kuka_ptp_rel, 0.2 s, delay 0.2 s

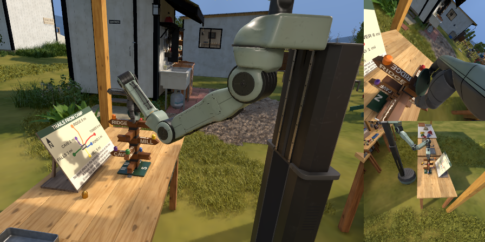R joints 44 47 80 -34 -104 40, 497 -556 327, -9 1 -100, -19 -98 1, 41, tips 18 14 149, 20 94 149, 8 54 76, -14 52 67. Torso joints 660. Base. Camera 341 668 740, -8 -94 -33, -100 7 5

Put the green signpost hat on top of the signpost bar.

PTP_REL {A1 -0.12, A2 0.21, A3 2.12, A4 1.17, A5 -0.52, A6 -3.18}
GRIP(55.4)
SET_thumb({thumb_x 1.0, thumb_y -8.7, thumb_z 0.0})
SET_index({index_x 0.0, index_y 9.2, index_z 1.0})
SET_middle({middle_x 0.0, middle_y -1.0, middle_z 6.7})
SET_ring({ring_x 0.0, ring_y -1.5, ring_z 5.6})
